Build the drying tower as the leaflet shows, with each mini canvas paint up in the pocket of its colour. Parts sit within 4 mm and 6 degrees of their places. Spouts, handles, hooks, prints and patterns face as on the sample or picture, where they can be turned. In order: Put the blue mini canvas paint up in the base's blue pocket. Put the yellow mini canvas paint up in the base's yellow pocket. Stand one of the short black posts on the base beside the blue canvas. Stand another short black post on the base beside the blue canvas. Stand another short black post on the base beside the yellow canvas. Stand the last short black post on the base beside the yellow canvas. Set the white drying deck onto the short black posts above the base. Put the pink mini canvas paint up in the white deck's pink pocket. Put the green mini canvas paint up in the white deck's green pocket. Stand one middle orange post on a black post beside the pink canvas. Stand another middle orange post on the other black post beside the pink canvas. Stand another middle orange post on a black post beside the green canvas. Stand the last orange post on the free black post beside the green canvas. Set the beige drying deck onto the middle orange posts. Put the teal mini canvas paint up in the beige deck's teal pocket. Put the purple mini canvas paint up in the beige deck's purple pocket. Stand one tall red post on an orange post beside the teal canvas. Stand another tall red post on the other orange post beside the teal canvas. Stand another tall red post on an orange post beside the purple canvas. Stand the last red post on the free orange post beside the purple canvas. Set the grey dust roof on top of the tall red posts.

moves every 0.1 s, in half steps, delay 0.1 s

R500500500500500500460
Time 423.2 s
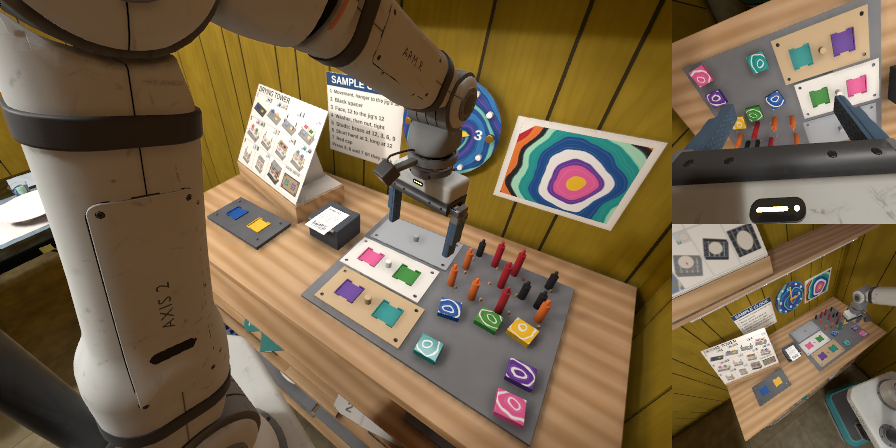C539 R529594352499600499439500579110e470495293

R504508502500498500460
R511520504500494500460
R523540507500490500500
R534560511500486500464
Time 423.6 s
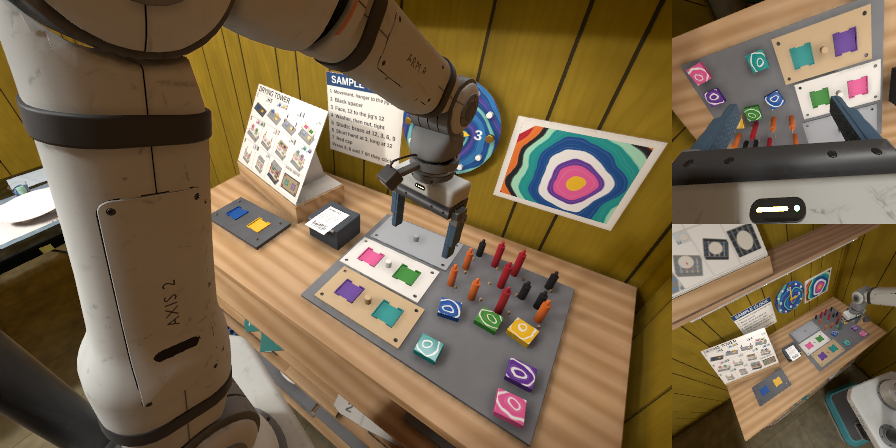C539 R531598353499600499436500577092e473496296

R542576515500480500500
R546584517500478500500
R549588517502478499500
R551590516502476499500
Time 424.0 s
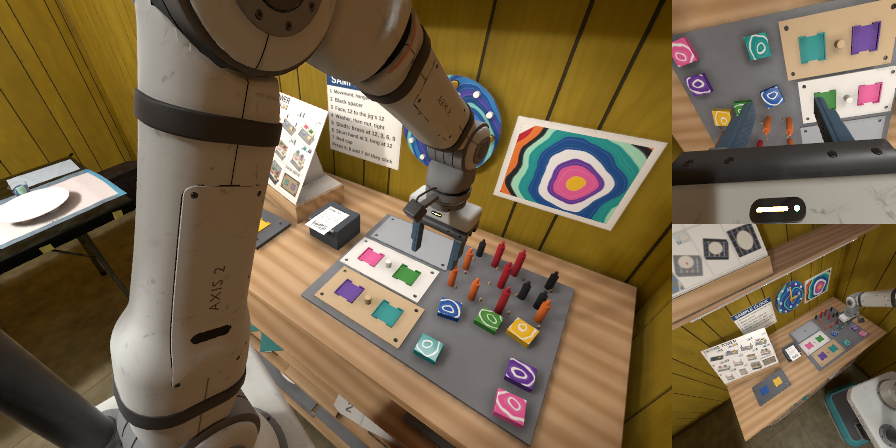C539 R541616356499600499425500566065e486502306

R551590516502476499500
R548592516499478498500
R542586515499478498500
R536578513502480499500
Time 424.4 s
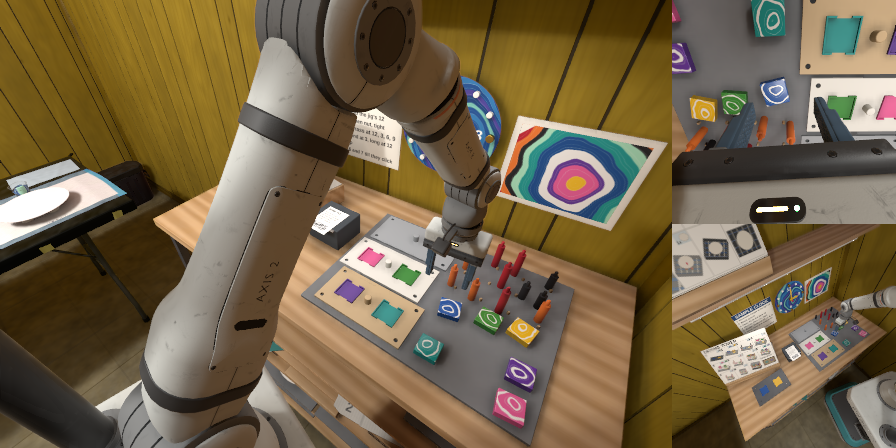C539 R551635360499600499414500552065e500512316

R530564509502484499500
R521550507500488500500
R512536506500492500500
R507522502502494499500
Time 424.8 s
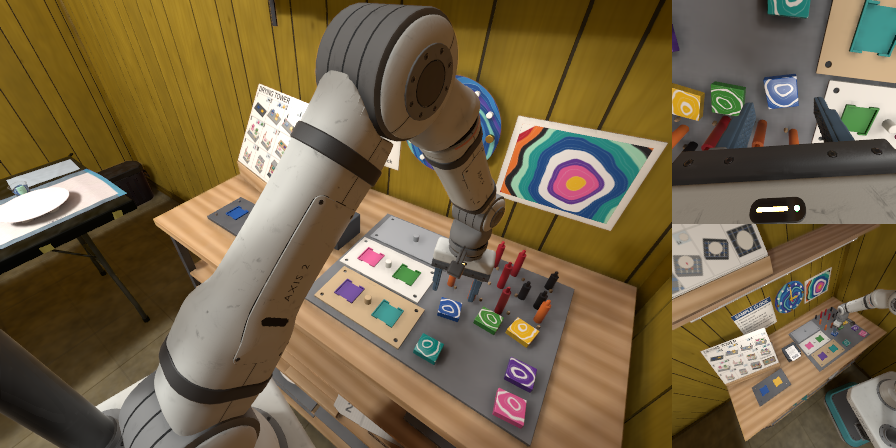C539 R556647361499600499410499543065e508519321

R503510500
R500504500
hold
hold
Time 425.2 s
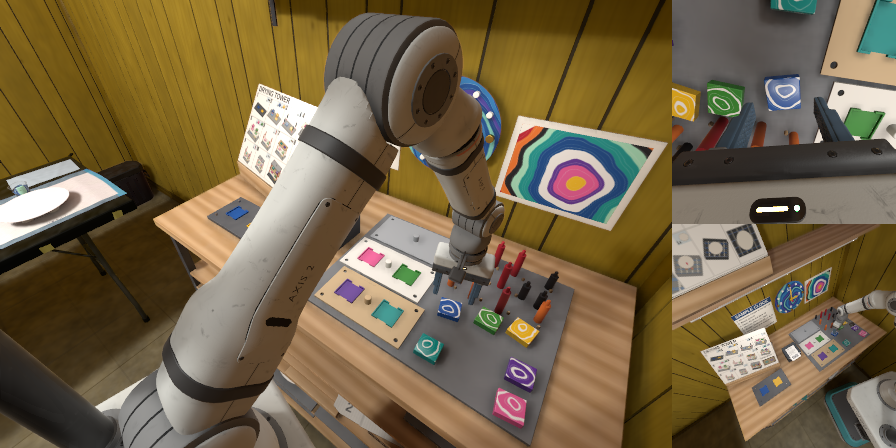C539 R556649361500600500409500542065e509520322

hold
R500506500506500498500
R501516502511500494500
R502528503517500492500
R504536505520498489500
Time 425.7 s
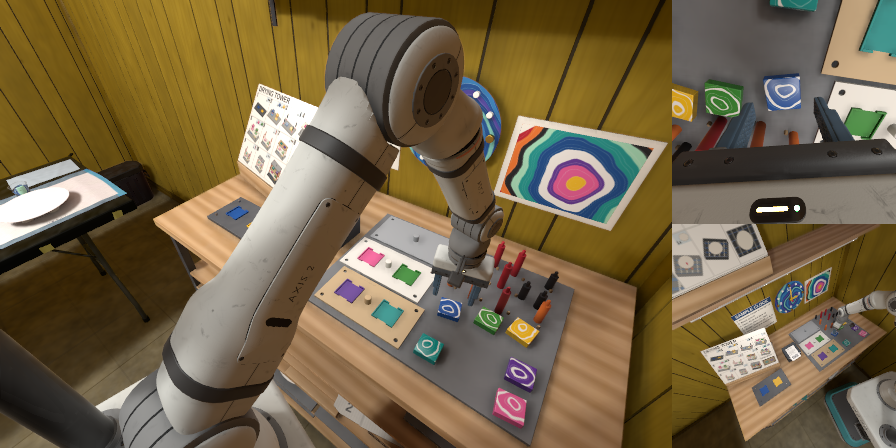C539 R557651362502600505409500542065e509520321

R504538502517500492500
R500536500509500495500
R500532500
R498524501
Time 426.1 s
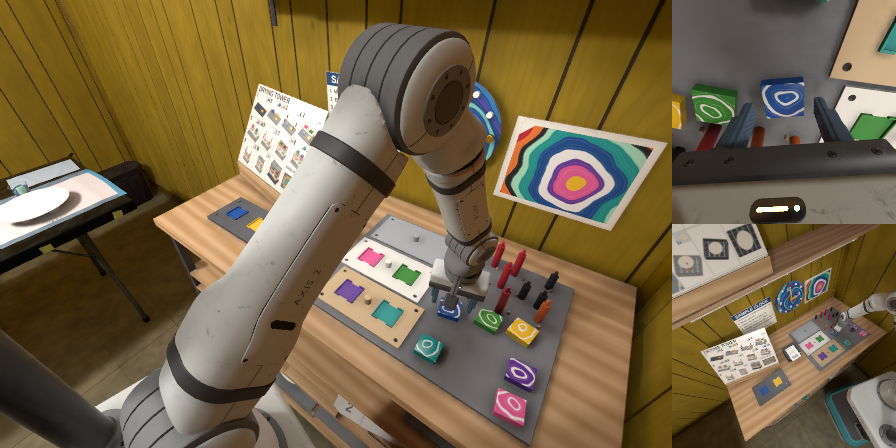C539 R557659362507599515409500542065e513524322

R500516500
R500510500
hold
hold
